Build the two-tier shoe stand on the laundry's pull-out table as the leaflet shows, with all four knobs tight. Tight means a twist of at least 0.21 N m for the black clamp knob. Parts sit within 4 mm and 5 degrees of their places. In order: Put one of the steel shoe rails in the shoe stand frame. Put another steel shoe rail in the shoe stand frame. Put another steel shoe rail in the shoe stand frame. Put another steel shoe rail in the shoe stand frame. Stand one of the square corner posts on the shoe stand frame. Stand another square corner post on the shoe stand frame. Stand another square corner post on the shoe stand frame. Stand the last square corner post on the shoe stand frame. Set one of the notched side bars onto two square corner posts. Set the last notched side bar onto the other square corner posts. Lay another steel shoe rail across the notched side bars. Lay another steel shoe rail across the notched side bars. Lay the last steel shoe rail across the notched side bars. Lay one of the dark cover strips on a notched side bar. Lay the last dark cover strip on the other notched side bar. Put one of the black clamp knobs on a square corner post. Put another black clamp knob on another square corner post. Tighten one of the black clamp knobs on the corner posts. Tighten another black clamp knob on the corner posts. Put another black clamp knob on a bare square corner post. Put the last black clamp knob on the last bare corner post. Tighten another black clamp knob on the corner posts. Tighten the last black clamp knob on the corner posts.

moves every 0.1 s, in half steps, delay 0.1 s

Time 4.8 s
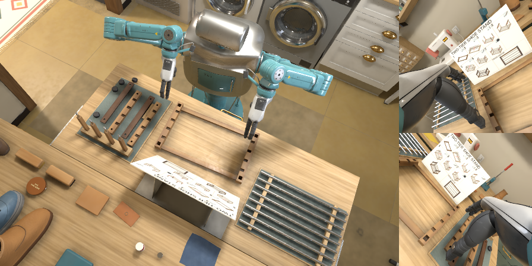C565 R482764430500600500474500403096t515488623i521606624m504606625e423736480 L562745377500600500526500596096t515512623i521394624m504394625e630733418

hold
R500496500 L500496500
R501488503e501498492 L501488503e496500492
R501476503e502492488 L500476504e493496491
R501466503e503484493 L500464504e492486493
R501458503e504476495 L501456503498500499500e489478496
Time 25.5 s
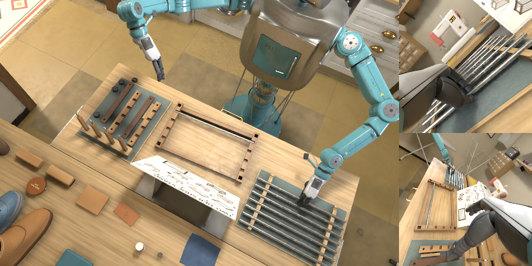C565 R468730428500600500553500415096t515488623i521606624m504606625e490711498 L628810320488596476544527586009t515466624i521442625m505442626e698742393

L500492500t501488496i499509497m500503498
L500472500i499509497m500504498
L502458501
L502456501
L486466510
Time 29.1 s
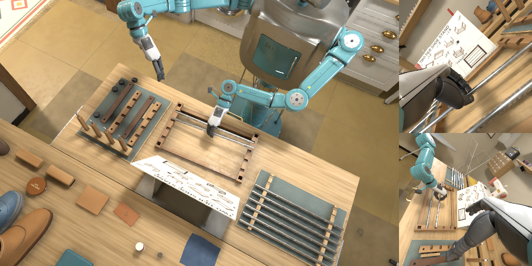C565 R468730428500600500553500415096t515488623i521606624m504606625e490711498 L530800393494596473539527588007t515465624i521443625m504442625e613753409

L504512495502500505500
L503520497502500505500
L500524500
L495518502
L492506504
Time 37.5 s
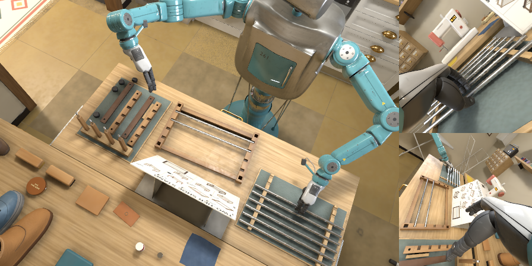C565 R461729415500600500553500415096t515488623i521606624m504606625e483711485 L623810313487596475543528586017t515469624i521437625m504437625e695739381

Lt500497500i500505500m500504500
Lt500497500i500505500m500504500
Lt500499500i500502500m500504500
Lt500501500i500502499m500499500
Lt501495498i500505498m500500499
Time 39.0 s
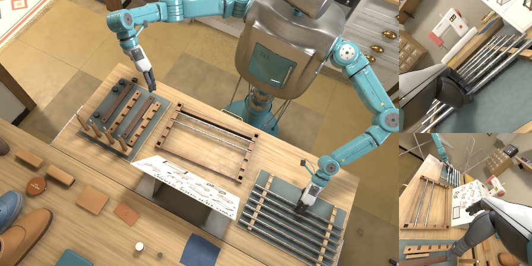C565 R461730415500600500553500415096t515488623i521606624m504606625e483711485 L623810312487596475543528586007t515464624i521443626m504441625e696738381

L502458501
L497456501
L483466511
L458478527501500498500
L433486547501498498500
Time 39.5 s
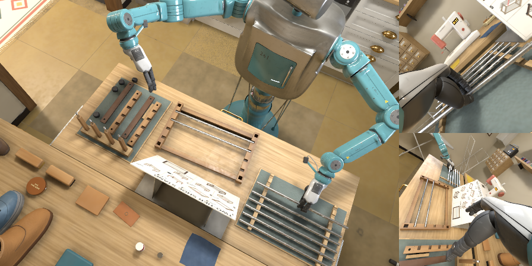C565 R461729415500600500553500415096t515488623i521606624m504606625e483711485 L623801313487596475543528586007t515465624i521443626m504442624e698735381

L416488558
L408490564498498499500e451522477
L405492565e440520473
L405492565
L405494565501498498500
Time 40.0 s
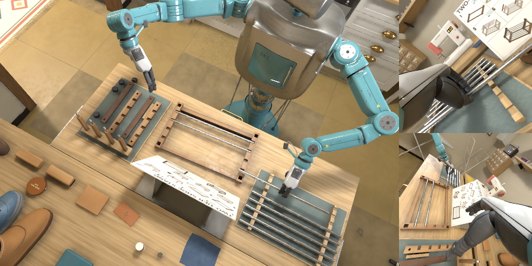C565 R461730415500600500553500415096t515488623i521606624m504606625e483711485 L599798330489596474542528586007t515465624i521443626m504442624e683741375

L407498565
L406500567499498497500
L407500565e403526491
L405498565500498500500e398522498
L405498565500498500500e395522505
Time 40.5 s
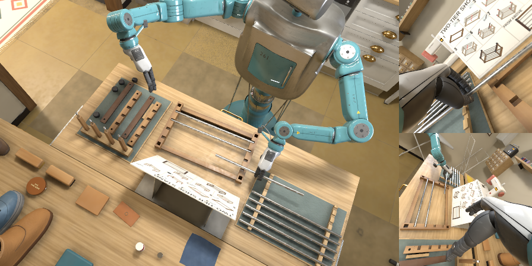C565 R461730415500600500553500415096t515488623i521606624m504606625e483711485 L575798347491596474541527587007t515465624i521443626m504442624e659749372

L407500565e394522514
L407500565499498497500e393518522
L407498565e391514529
L406498567498498499500e394512537
L407500565e396508544
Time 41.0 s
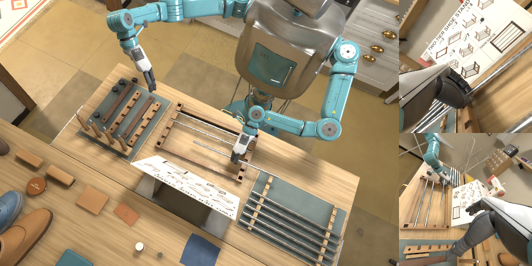C565 R461729415500600500553500415096t515488623i521606624m504606625e483711485 L553798362493596474540527588007t515465624i521443626m504442624e637753377

L408500564500498500500e399504552
L410500562e405500558
L424498555500498500500e421496556
L444498541e443494545
L467506524
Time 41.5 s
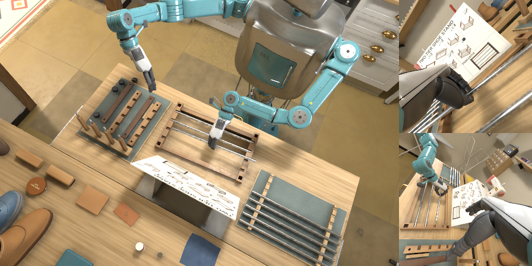C565 R461729415500600500553500415096t515488623i521606624m504606625e483711485 L529798379494596473538527588007t515465624i521443626m504442624e612753390

L486516510
L497520501
hold
L500504500
hold
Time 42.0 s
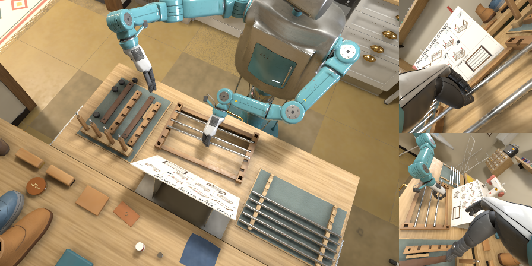C565 R461730415500600500553500415096t515488623i521606624m504606625e483711485 L525801382494596473538527588007t515465624i521443626m504442624e608754395

hold
hold
L501504498501500503500
L503510497500498506500
L503518497t501489496i500509496m500502499
L501524498
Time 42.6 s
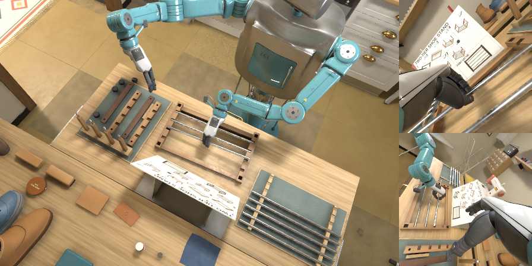C565 R461730415500600500553500415096t515488623i521606624m504606625e483711485 L525802381491596473537528589007t515465624i521443626m504442624e609756395

L496518500
L492506504
hold
hold
L500500500
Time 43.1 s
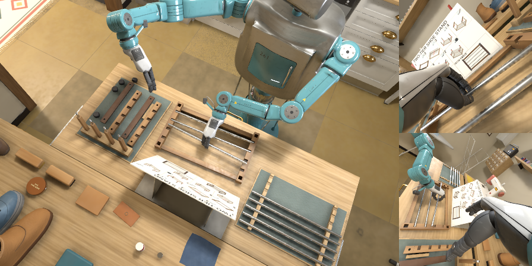C565 R461730415500600500553500415096t515488623i521606624m504606625e483711485 L524805381491596473537529589008t514465624i521444625m504441624e608757396

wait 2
L503492499502500501500
L503484499
L503478497
L503480497t503488496
L503486499500498500500
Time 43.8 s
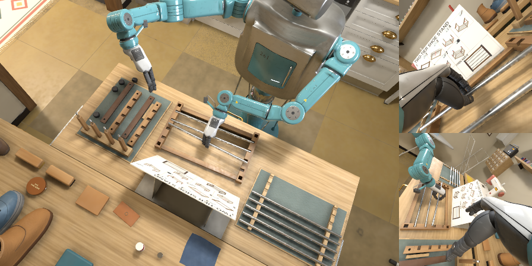C565 R461730415500600500553500415096t515488623i521606624m504606625e483711485 L525801381491596474537528589008t514465624i521444625m504441624e609755395

hold
L500498500
hold
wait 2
L500506500499496497500
L500512500496490494500
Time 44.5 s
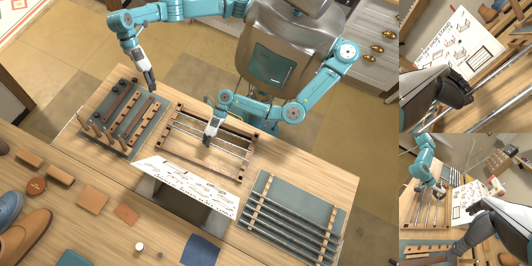C565 R461730415500600500553500415096t515488623i521606624m504606625e483711485 L525801381491596473536528589008t515465624i521444625m504441624e608755395

L499520502
L499522502
L497516503
L494508504
L495502502
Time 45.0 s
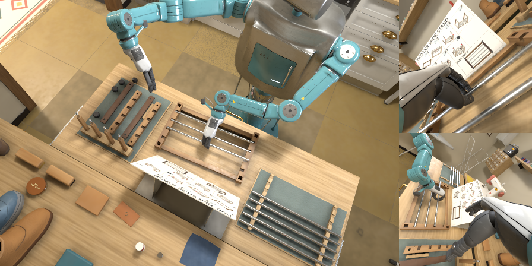C565 R461730415500600500553500415096t515488623i521606624m504606625e483711485 L525805381495596471533529590008t515465624i521444625m504441624e606757399

hold
hold
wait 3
L498498499
hold
hold
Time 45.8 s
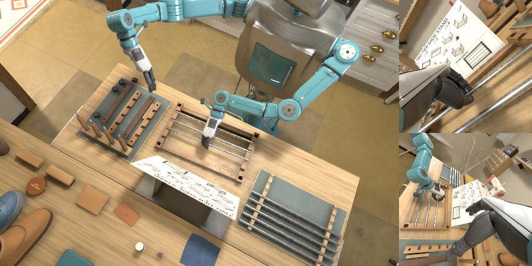C565 R461730415500600500553500415096t515488623i521606624m504606625e483711485 L524805381495596471533529590008t515465624i521444625m504441624e606757399

hold
L500506500502500501500
L503514499503500503500e504502495
L504518500502500505500
L503514497502500507500t502491498i499507498
L503510499t501497499i500502499m500501500
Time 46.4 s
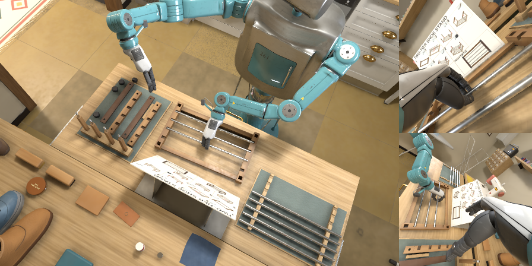C565 R461730415500600500553500415096t515488623i521606624m504606625e483711485 L524808381491596473532528591008t515465624i521444625m504442624e607758398

Lt500501500i500499500m500499500
Lt500501500i500499500m500498500
Lt500501500i500498500m500498500
Lt500502500i500498500m500497500
Lt500503500i500497500
hold
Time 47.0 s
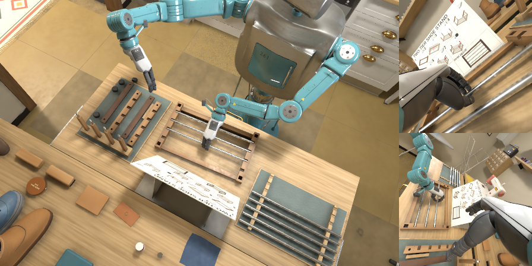C565 R461730415500600500553500415096t515488623i521606624m504606625e483711485 L525809381491596473531528591014t515468624i521441625m504438625e607758398

L500488500t500501500i500496500m500499500
L500468500m500499500
L512458490t500501500m500499501
L533464474m500499501
L555470457500502500500e555488444
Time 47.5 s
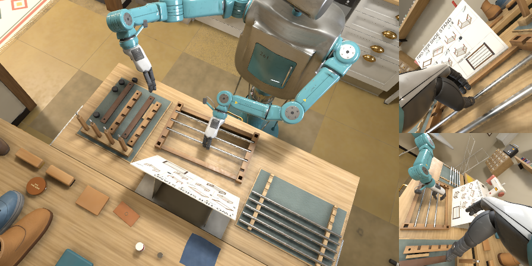C565 R461730415500600500553500415096t515488623i521606624m504606625e483711485 L526802380491596473532528591019t515470624i521436625m504436625e608756396

L570468445e571486435
L578466440500504500500e582484437
L582468437e588484443
L582476435501502498500e590484453
L582486435501504498500e592486460
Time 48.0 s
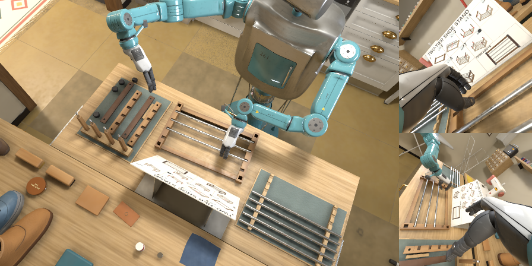C565 R461730415500600500553500415096t515488623i521606624m504606625e483711485 L545794365490596473534529590019t515471624i521436625m504436625e627753380

L584496436e596484468
L584502436500504500500e597484475
L584506436e596484483
L584510436500504500500
L585510434
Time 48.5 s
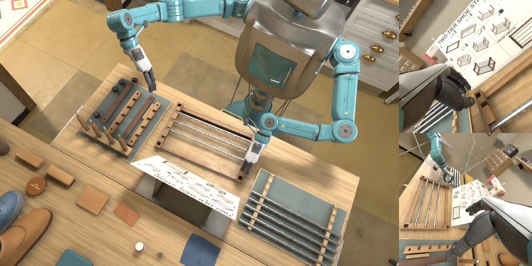C565 R461730415500600500553500415096t515488623i521606624m504606625e483712485 L567794348489596474537529588019t515471624i521436625m504436625e652749372

L585510434501504498500
L585508434e581474505
L584508436500502500500e578472508
L584508436500504500500e572474512
L585508434e566478516
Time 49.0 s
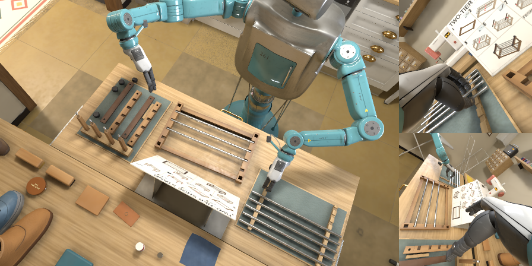C565 R461730415500600500553500415096t515488623i521606624m504606625e483712485 L592797329489596474540528587019t515471624i521436625m504436625e679742374

L585508434502504501500e560474516
L584510436
L582508437500504500500
L578508440
L568506449500502500500
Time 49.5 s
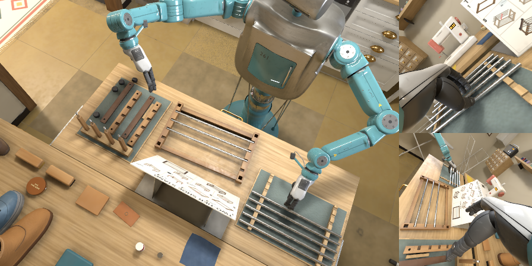C565 R461730415500600500553500415096t515488623i521606624m504606625e483711485 L613799312488596475543527586019t515471624i521436625m504436625e691737378

L551506461500502500500
L531510475
L512518490
L503518499
L497512501
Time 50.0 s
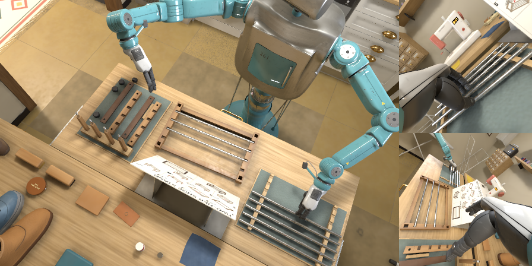C565 R461730415500600500553500415096t515488623i521606624m504606625e483711485 L621802306488596476544527586019t515471624i521436625m504436625e693737379

hold
hold
hold
L499514497
L496530494
L495536492
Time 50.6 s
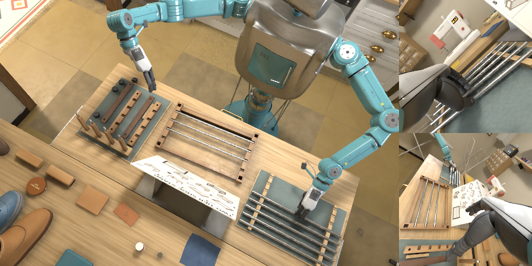C565 R461729415500600500553500415096t515488623i521606624m504606625e483711485 L620804306488596475544527585019t515471624i521436625m504436625e692739378

L495532492t500498501i500503500m500503500
L498518495t500496501i500505500m500505500
Lt500495500i500505500m500506500
Lt500494500i500505500m500506500
Lt500494500i500505500m500506500
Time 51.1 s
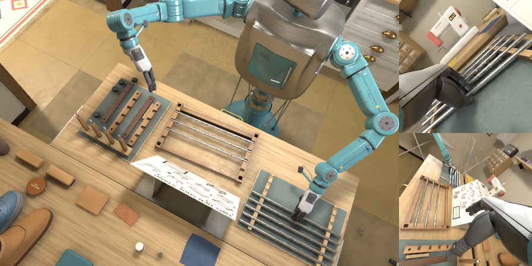C565 R461730415500600500553500415096t515488623i521606624m504606625e483711485 L620810305488596476544527586012t515467625i521441626m504441626e689741378

Lt500499499i500501499m500502499
Lt501494497i499504498m500502498
Lt501489496i499506497m500504497
L502490501t502486495i499508497m500505497
L502472501e507480498
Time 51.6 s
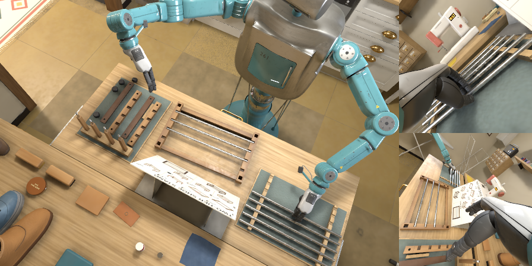C565 R461730415500600500553500415096t515488623i521606624m504606625e483711485 L619810305488596476544527586008t515465624i521443625m504442626e690741378

L500458500t501487496e510472497
L500458500t501488496m501505498
L486466510
L458478527
L430486544500498500500
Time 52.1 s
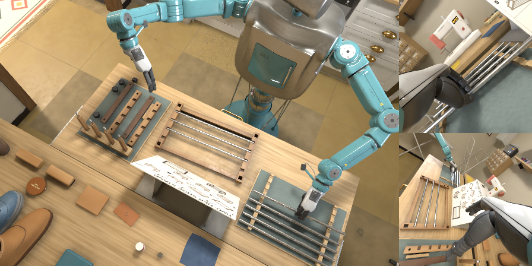C565 R461730415500600500553500415096t515488623i521606624m504606625e483711485 L619801305488596475544528586007t515465624i521443625m504442625e692736378

L415490556
L407488559
L407490561499498497500e443516481
L407494561e435516480
L404496562e427520483
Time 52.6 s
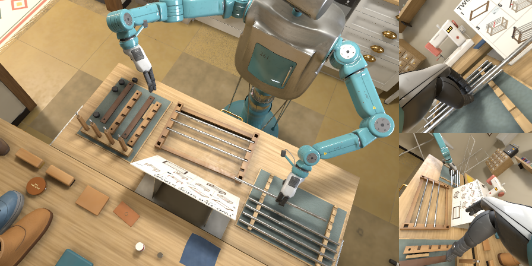C565 R461729415500600500553500415096t515488623i521606624m504606625e483711485 L595798321489596475543527586007t515465624i521443625m504442625e678741373

L404498562500498500500e421528489
L404498562e416524492
L406500563499498497500e410522496
L407500561499498497500e405520503
L407498561e403518508
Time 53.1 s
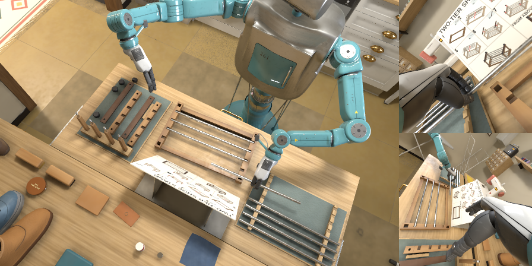C565 R461730415500600500553500415096t515488623i521606624m504606625e483711485 L573798336490596474542528587007t515465624i521443625m504442625e661747371

L406500563500498500500e403516515
L407500561e398514521
L405498560498498499500e397510530
L406498563499498497500e396508538
L406500563e398504545
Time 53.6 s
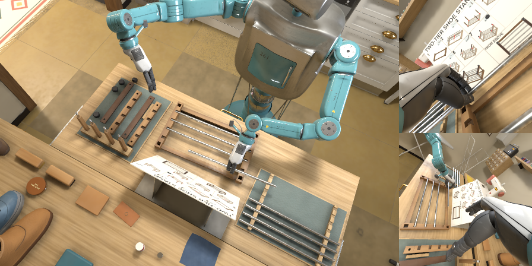C565 R461730415500600500553500415096t515488623i521606624m504606625e483711485 L548797352492596473540528587007t515465624i521443625m504442625e635750376

L408500562500498500500e402500551
L412500559500498500500e408496557
L423498550498498499500e421494556
L443498538
L466504523
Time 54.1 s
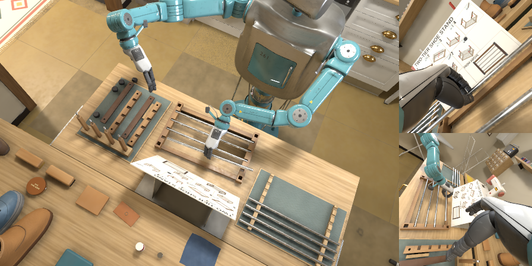C565 R461730415500600500553500415096t515488623i521606624m504606625e483711485 L525797367494596473539527588007t515465624i521443625m504442625e610750390

L486516510
L497518501
L501512498
L500504500
hold
